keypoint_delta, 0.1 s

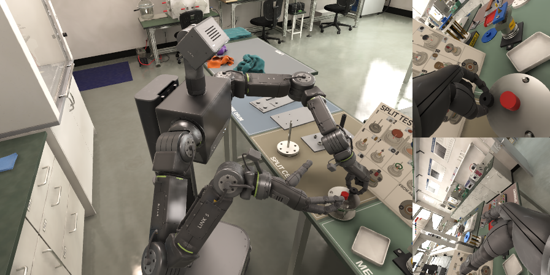R 216 443 404, 91 -5 40, 40 27 -88, 81, tips 13 -10 103, 18 89 104, 3 90 105, -11 90 102, -24 88 86. L 463 758 645, 1 100 0, -88 1 47, 8, tips 5 -25 104, 21 -53 105, 5 -38 58, -8 -35 51, -18 -34 47. Base. Camera 852, -5 60 80, 100 8 0

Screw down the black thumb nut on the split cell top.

R500500500500500500500500500 L500500500507500497493500504t503483498i498515496m500500500r500500499l500500500 B500500500
